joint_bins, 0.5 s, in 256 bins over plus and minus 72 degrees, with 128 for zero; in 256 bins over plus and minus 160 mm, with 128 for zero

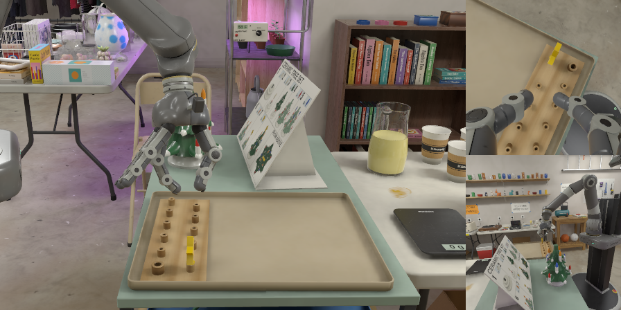R joints -22 19 -50 117 -25 49 148, 467 -280 148, -4 -41 -91, -100 -3 6, 27, tips 0 -26 176, 30 125 157, 0 24 178, -30 122 159. Torso joints 674. Base. Camera 193 -1164 555, 36 86 -36, 93 -38 2

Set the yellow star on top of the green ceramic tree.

148 148 128 113 143 137 130 46 128 128 128 128 128 128 128 128 128 128 128 128 128 128 128 128
